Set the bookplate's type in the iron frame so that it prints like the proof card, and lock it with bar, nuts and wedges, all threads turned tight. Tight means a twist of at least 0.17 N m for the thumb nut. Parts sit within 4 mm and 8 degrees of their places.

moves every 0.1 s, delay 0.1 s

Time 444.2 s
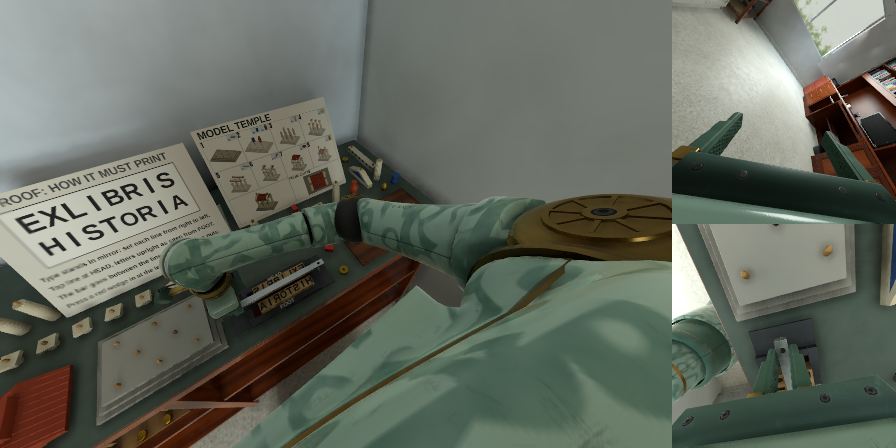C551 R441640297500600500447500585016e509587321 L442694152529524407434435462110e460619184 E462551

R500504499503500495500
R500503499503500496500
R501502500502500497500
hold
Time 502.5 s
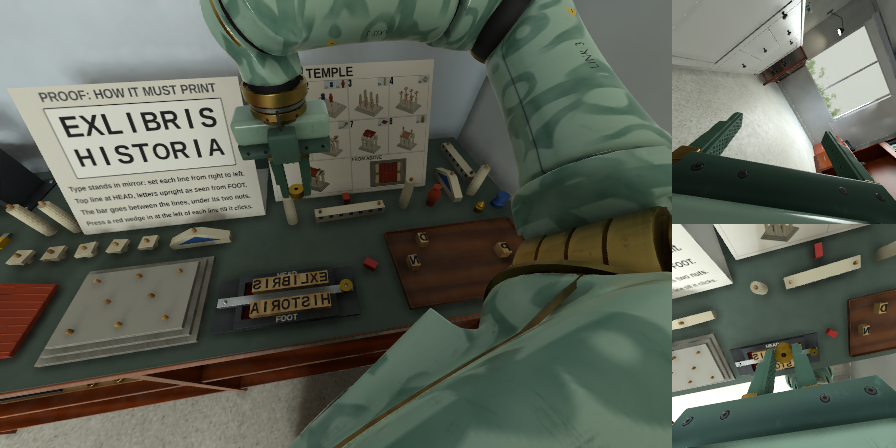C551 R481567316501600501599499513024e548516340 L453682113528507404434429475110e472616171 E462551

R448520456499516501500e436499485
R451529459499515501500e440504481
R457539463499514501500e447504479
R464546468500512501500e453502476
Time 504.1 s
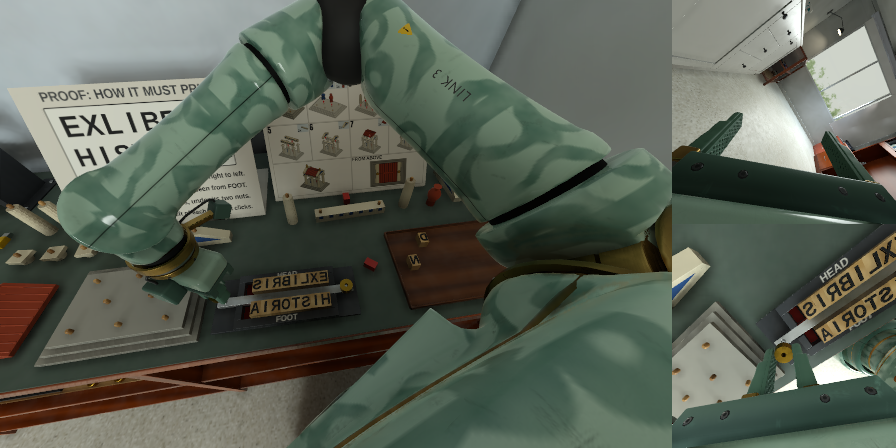C551 R448600288500600500596500472024e503518325 L453682113528507404434429475110e472616171 E462551

R500509500
R500506499
R500505499
R501505500
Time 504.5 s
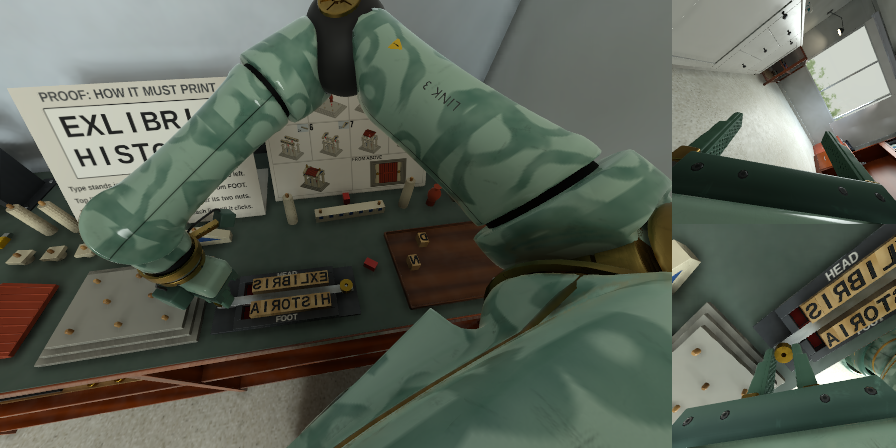C551 R447605288500600500596500472024e502521325 L453682113528507404434429475110e472616171 E462551

R501505500
R500504500
hold
hold
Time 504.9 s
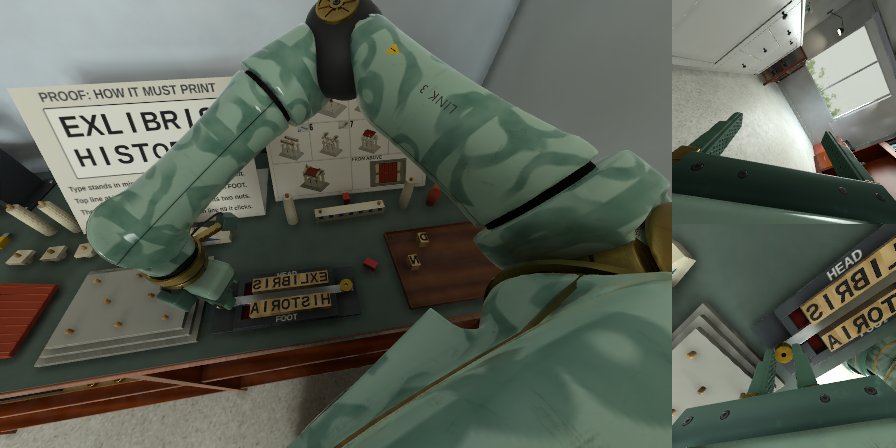C551 R447606288500600500596500472024e502522325 L453682113528507404434429475110e472616172 E462551

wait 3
R500501499499500500511
R500500499499496500500
R500500500500476500500
R500499500500454500500
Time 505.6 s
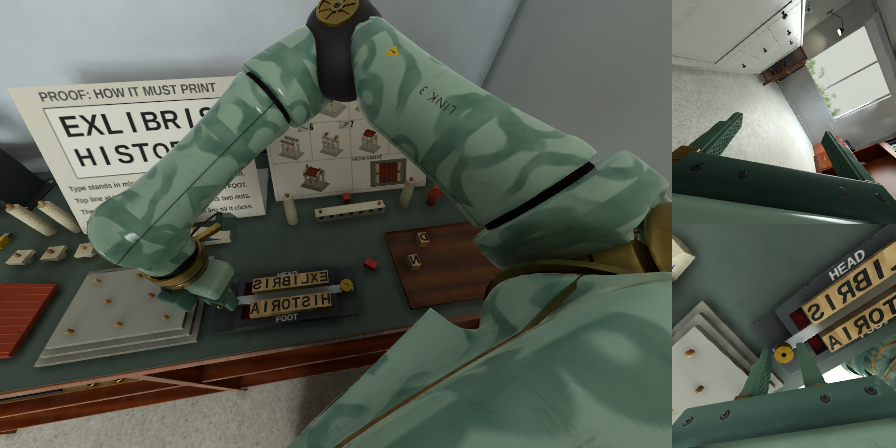C551 R448606288500600500597500478034e502523325 L453682113528507404434429475110e472616171 E462551

R501499500499442500500
R500499500499439500500
R500500499499439501500
R500500499499440501500
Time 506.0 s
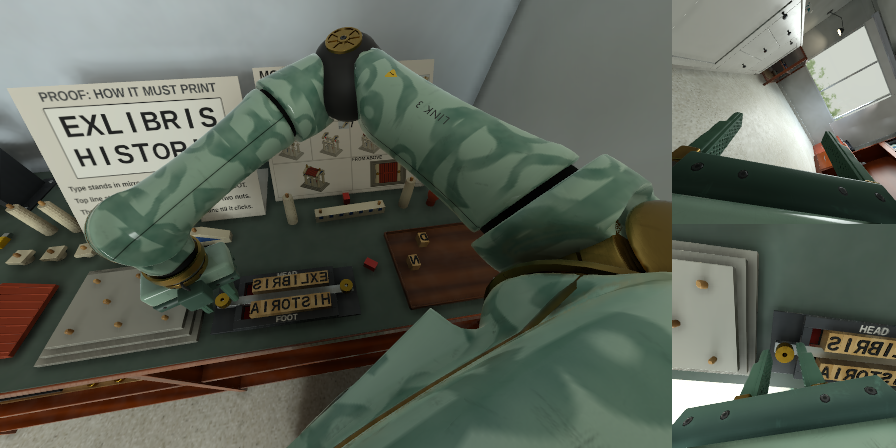C551 R447606288500600500583500556034e503530328 L453682113528507404434429475110e472616171 E462551

R501500500500439500500
R501500500500439500500e502523503
R500500500500439500500
R500500500500439500500
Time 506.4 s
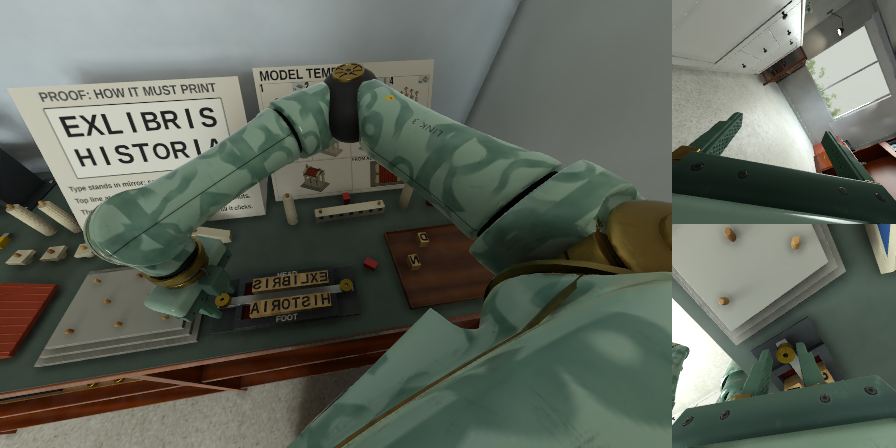C551 R448606288500600499510501599034e505539330 L453682113528507404434429475110e472616172 E462551

R500500499500439500500
R500500499499439500500
R500500500499439500500e502523500
R500499500500440501500
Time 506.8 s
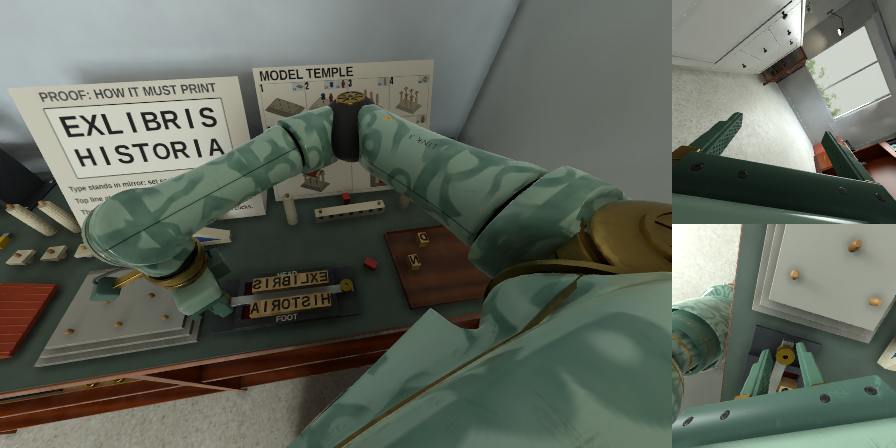C551 R448606288500600499430501571034e505547330 L453682113528507404434429475110e472616171 E462551

R500500500500440501500
R500499499500440500500
R500500499500439500500e501521495
R500500499500439500500
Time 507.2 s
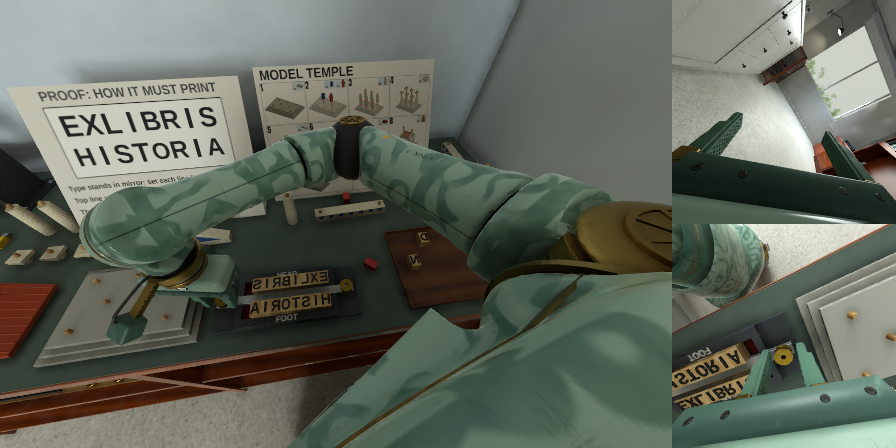C551 R448606288500600500400500493034e506555330 L453682113528507404434429475110e473615171 E462551

R501500500500440500500
R500500500500439501500e501521494
R500499500499440501500
R500500500499439500500
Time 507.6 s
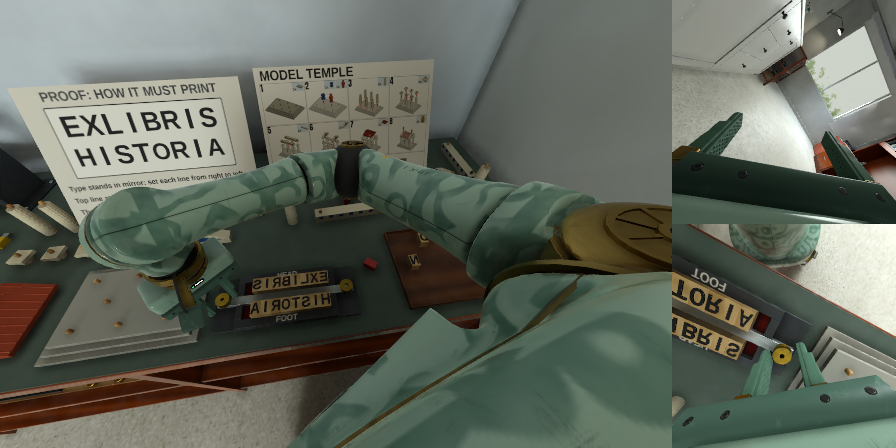C551 R448606288500600500441500419034e506564328 L453682113528507404434429475110e472616171 E462551

R500499500500439500500e500520491
R500500499500440500500
R500500499500440501500e500511495
R500500500500440501500e500502499
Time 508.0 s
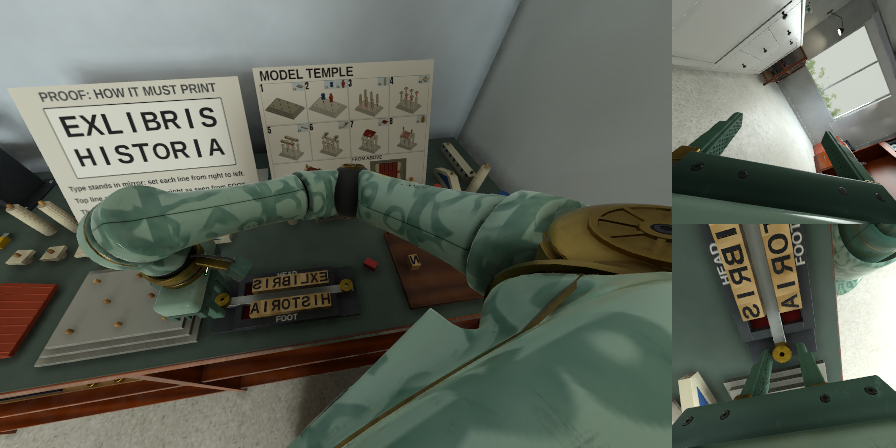C551 R448606288500600500524500403034e506572324 L453682113528507404434429475110e472616171 E462551

R501500500500439500500
R501499500500443500500
R500500499499464500500
R500500500500486500500
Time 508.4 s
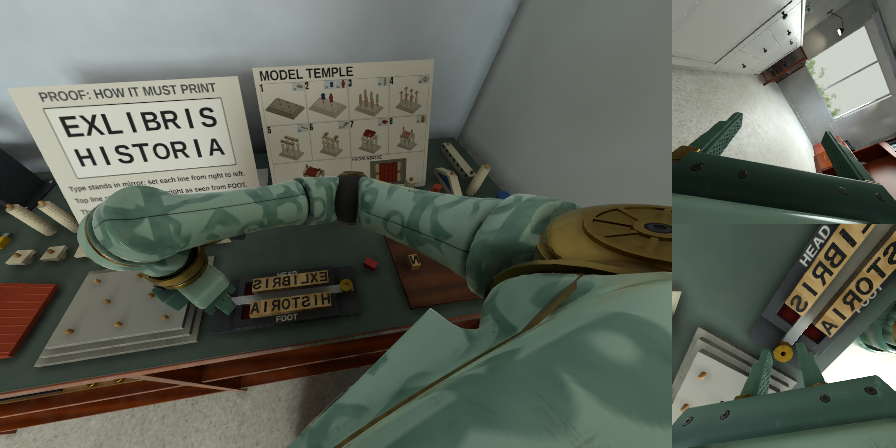C551 R448606288500600500587500451034e507575323 L453682113528507404434429475110e472616171 E462551

hold
R500499499500500500500
hold
R500499500500500500466
R501500501
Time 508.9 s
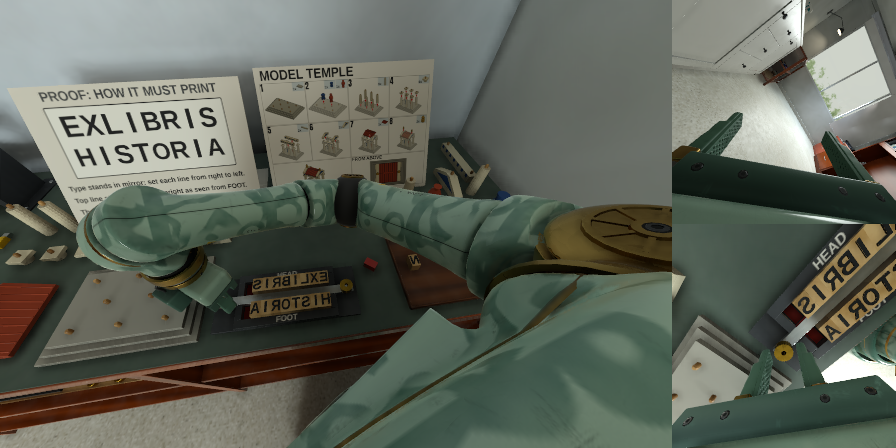C551 R448606288500600500590500456034e506576322 L453682113528507404434429475110e472616171 E462551

R501500501500504500500
R501500502500525500500
R501500502501547500500e501488508
R502500501501559500500
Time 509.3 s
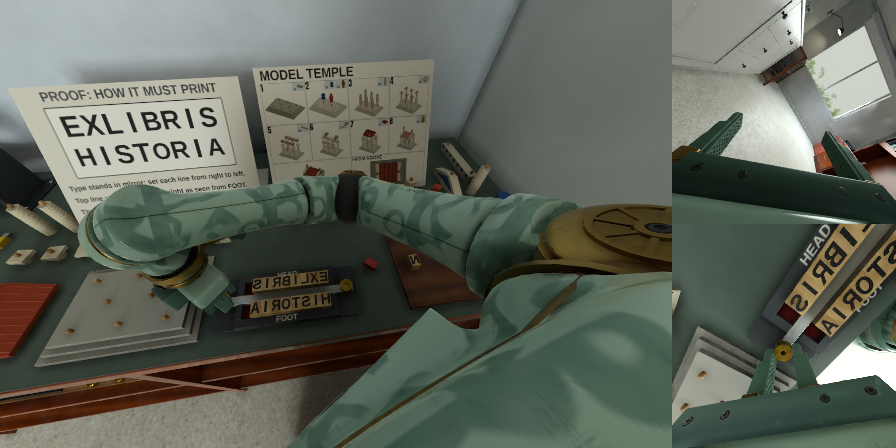C551 R448606288500600499578500437024e507574323 L453682113528507404434429475110e472616172 E462551

R502500501501561499500
R502500500501561499500e500479509
R503500500500562499500
R503500499500562499500
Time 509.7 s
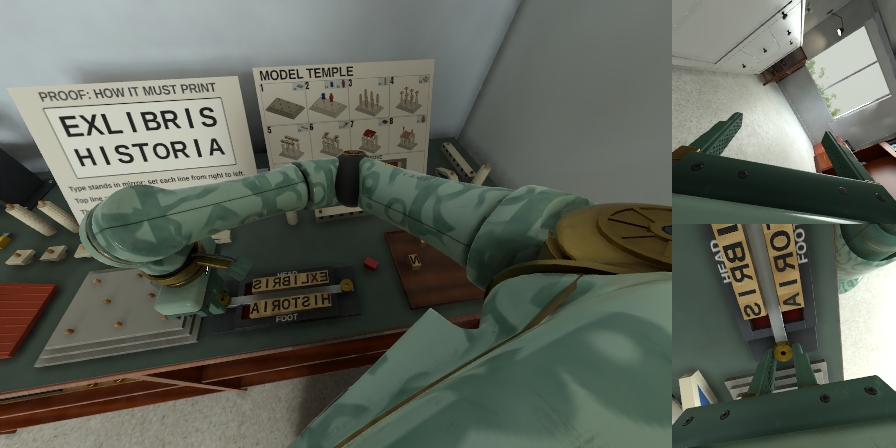C551 R447606288499600500504500400024e507567326 L453682113528507404434429475110e473616171 E462551

R503500498500562499500
R503500498500561498500e498480505
R503500497500562498500
R503500496500561499500
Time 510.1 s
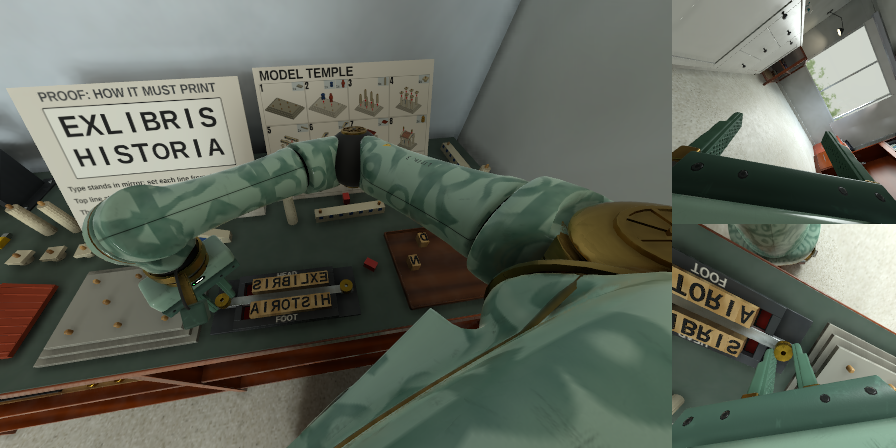C551 R447606289499600500426500433024e507559329 L453682113528507404434429475110e472615171 E462551

R502500496500562499500
R502500496499561499500e497482501
R501500495499561499500e497484500
R500500495499561499500
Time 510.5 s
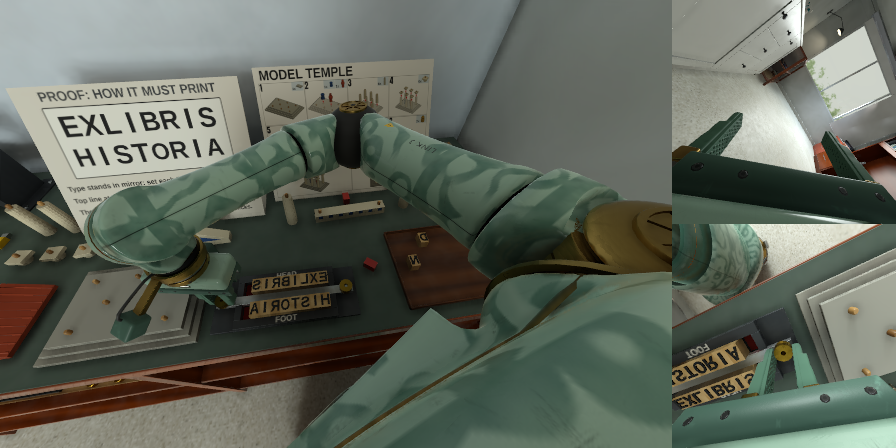C551 R448606289500600501401500514024e506550331 L453682113528507404434429475110e472615171 E462551

R500501495499561500500
R499501496500561500500
R498501496500562500500
R498501496500562500500
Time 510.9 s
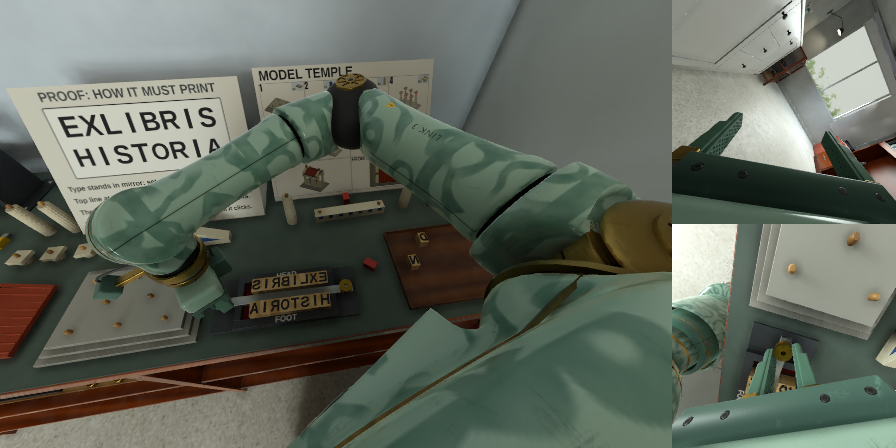C551 R448606289501600501447500585024e505542330 L453682113528507404434429475110e472616171 E462551

R497501497500561501500
R497501498500561501500e497483496
R497501498501561501500
R497501499501562501500
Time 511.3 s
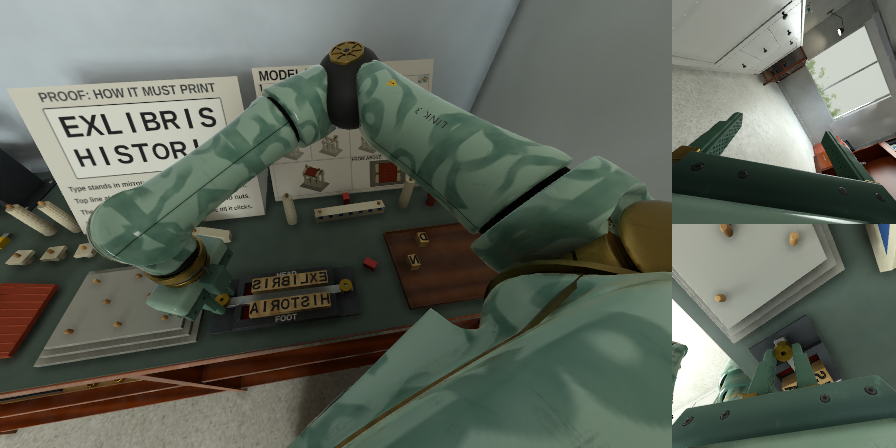C551 R448606288501600499531500595024e504533329 L453682113528507404434429475110e472616171 E462551

R497501500501562501500
R497501500501561500500
R498501501501561500500
R498501501502562500500
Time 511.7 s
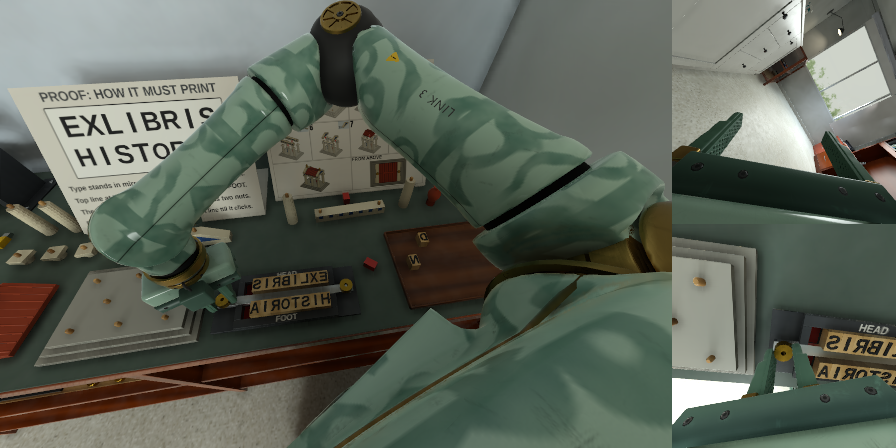C551 R448606288500600499593500537024e502525326 L453682113528507404434429475110e472616171 E462551

R499501501502558500500
R500501501501538500500
hold
hold
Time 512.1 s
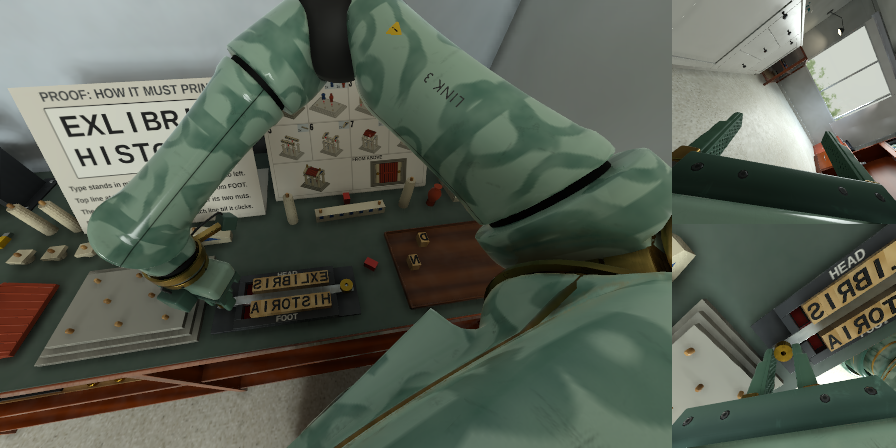C551 R448606288500600499596500473024e501516322 L453682113528507404434429475110e473616171 E462551

hold
R500500500501501500510
R500500500501497500500
R500500499500476500500
R500500499499453500500
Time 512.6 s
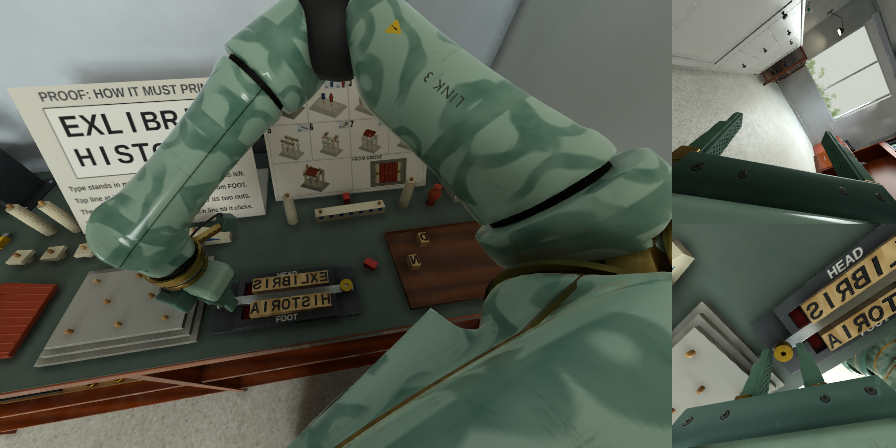C551 R447606287500600500597500474034e500516321 L453682113528507404434429475110e473616171 E462551

R500500500499442500500
R500500500500440500500
R500500500500439500500
R500500500500439500500
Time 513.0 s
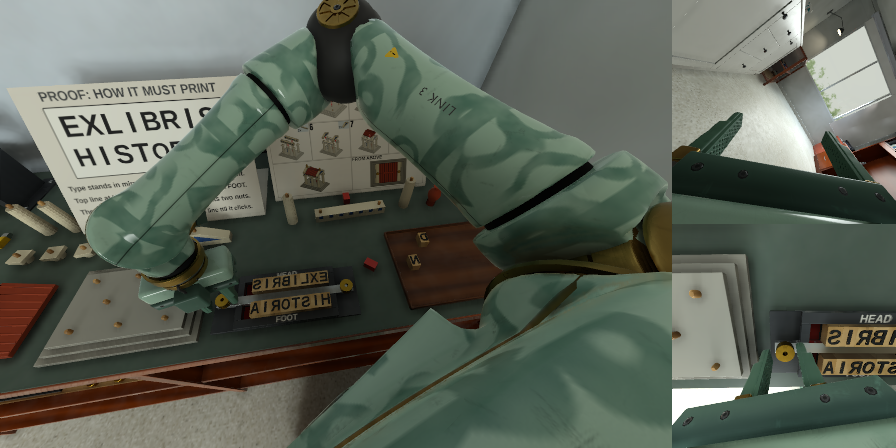C551 R447606287500600500589500546034e502524325 L453682113528507404434429475110e473616171 E462551

R500499500499439500500e504526508
R501499499499439500500
R500500500499440500500
R500500500500440500500
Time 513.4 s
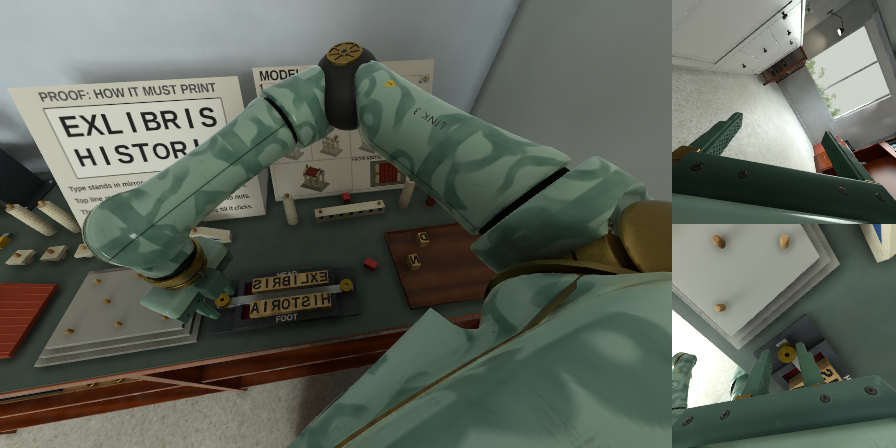C551 R447606287500600499521501598034e504534329 L453682113528507404434429475110e472616171 E462551

R500500500500439501500
R501500500499440501500
R501500500499439500500
R500500499500439500500
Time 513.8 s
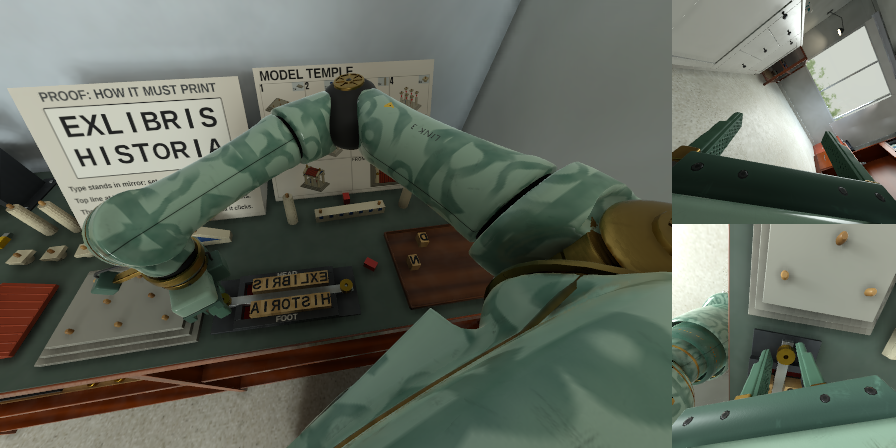C551 R447606288500600499439500579034e505543330 L453682113528507404434429475110e472616171 E462551

R500500499500440501500
R500500500500440501500e502522499
R500500500500440500500
R500500499500439500500
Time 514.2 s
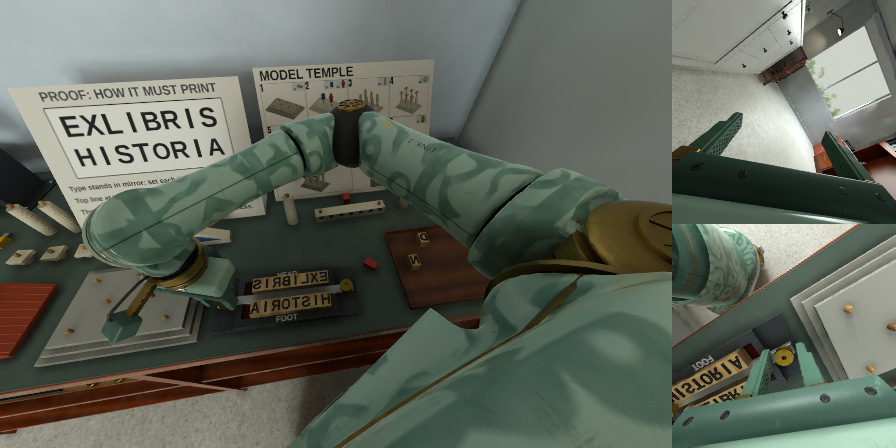C551 R448606288500600499400500504034e506551330 L453682113528507404434429475110e472616171 E462551

R500499499500439500500
R501499500499439500500e502522496
R500500500499440500500
R500500500500439501500
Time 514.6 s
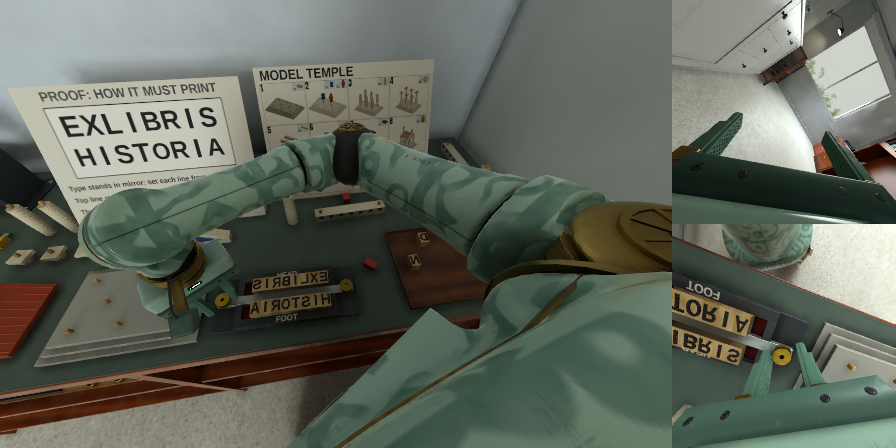C551 R448606288501600500433500426034e506559329 L453682113528507404434429475110e472616171 E462551

R500500500500439501500
R501500500500440501500e501521492
R500500500500440500500
R500500499500439500500
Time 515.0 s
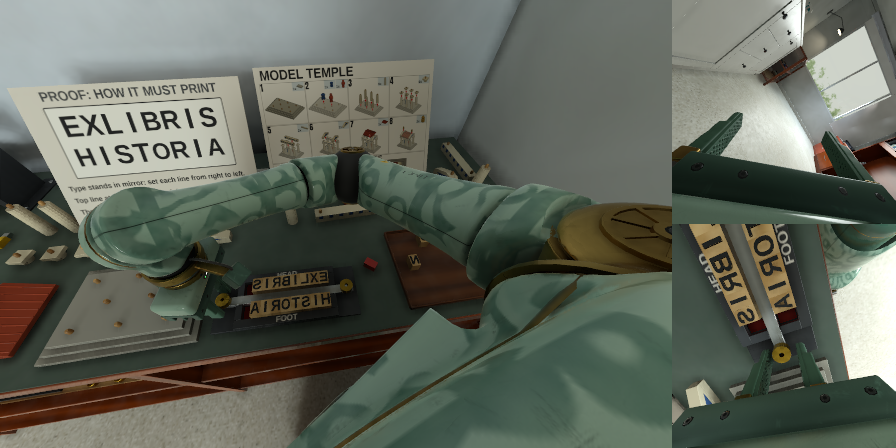C551 R448606288500600500514500401034e507567326 L453682113528507404434429475110e472616171 E462551

R500500499499439500500e500520490
R501500500499444500500
R500500500500464500500
hold
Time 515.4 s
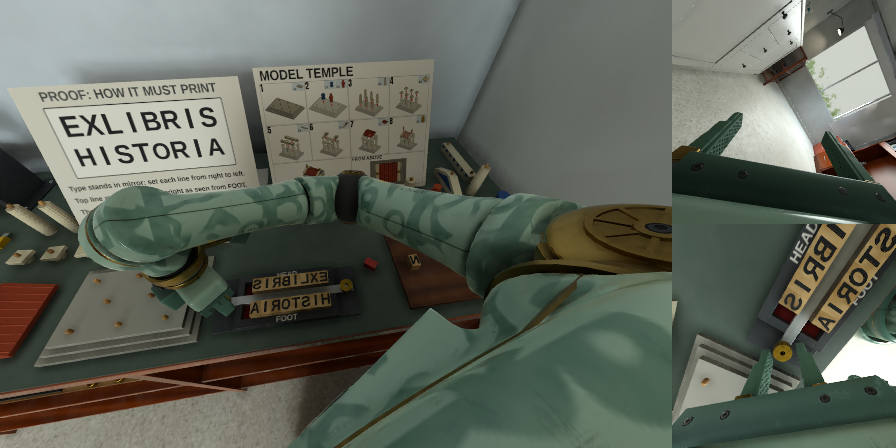C551 R448607288500600499584499445034e507575322 L453682113528507404434429475110e472616171 E462551

R500499499500498500500
hold
hold
R501500501500500500466
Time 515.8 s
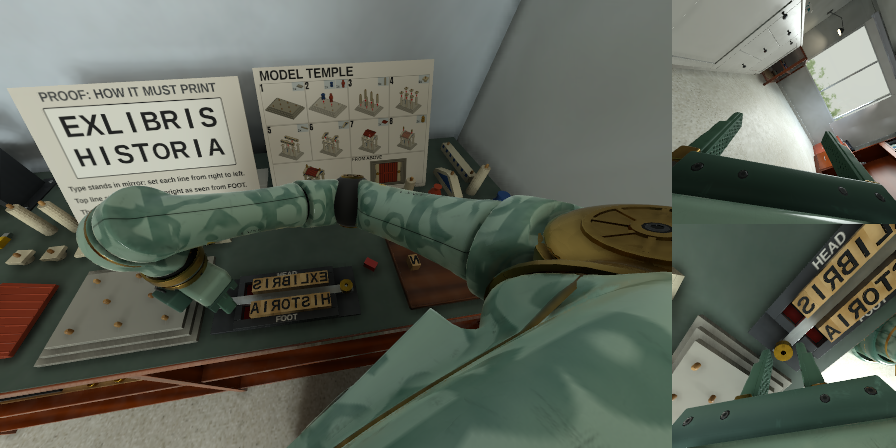C551 R448606288500600500590499456034e506576322 L453682113528507404434429475110e472616171 E462551

R502500503500504500500
R502500502500524500500
R502500502501547500500e501487508
R502500502501559499500
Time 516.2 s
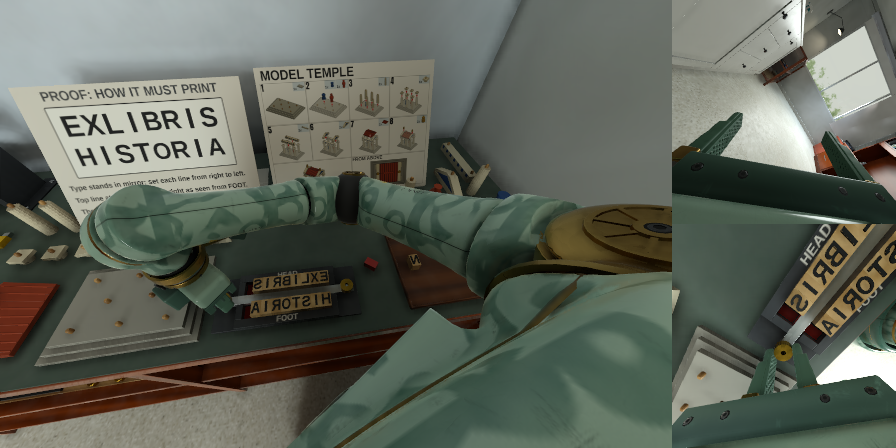C551 R448606288500600499578500438024e507575323 L453682113528507404434429475110e473616172 E462551

R502500501501561499500
R503500501501562499500e500479510
R503500500501562499500
R503500499500562498500
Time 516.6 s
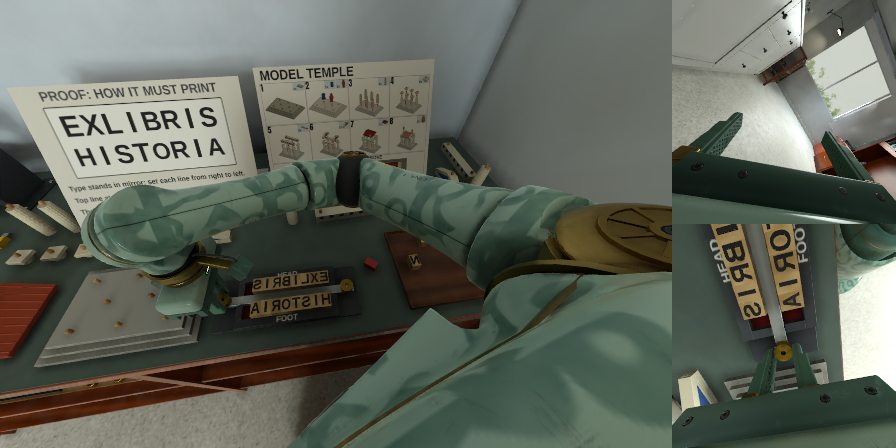C551 R447606288499600500503500400024e507567326 L453682113528507404434429475110e473615171 E462551

R503500498500561498500e499479506
R503500498500562499500
R503500497500561499500
R503500496500561499500
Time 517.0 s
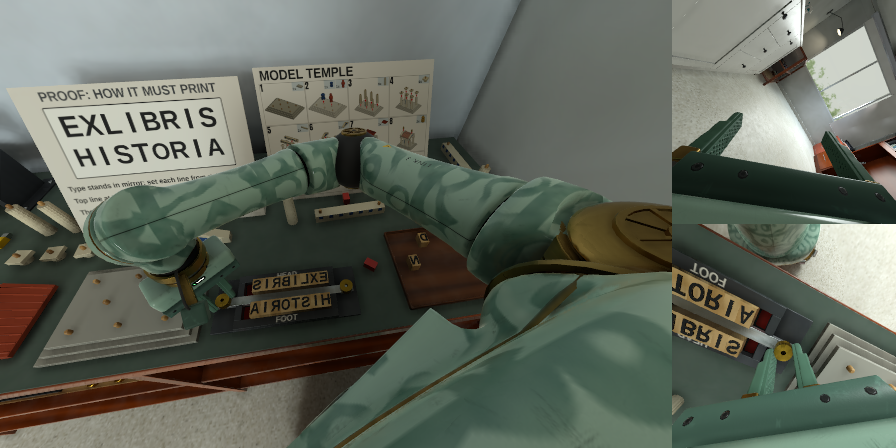C551 R447606289499600500425499433024e507559329 L453682113528507404434429475110e472616171 E462551

R502500495499562499500e497481502
R501500495499562499500e497483501
R501501495499561499500e496482500
R500501495499561499500e496481499
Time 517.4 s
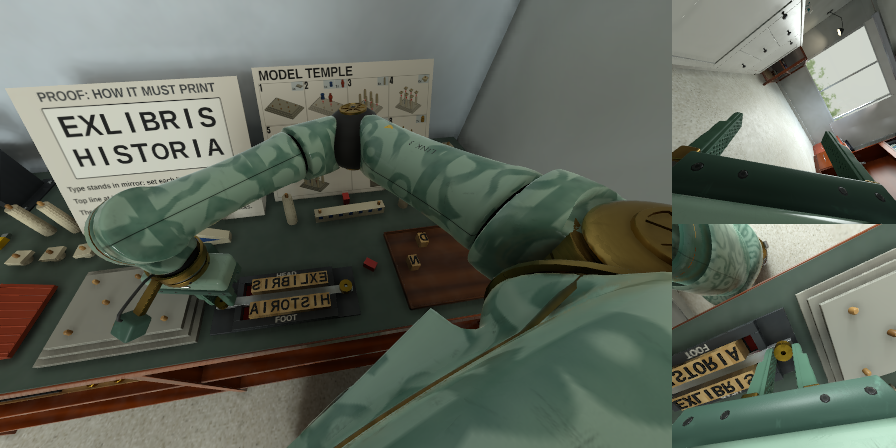C551 R448606289499600501401499514024e506551330 L453682113528507404434429475110e472616171 E462551

R499501495499562499500e496481498
R499501495499562500500e496481498
R498501495500562500500e495481497
R498501496500561500500
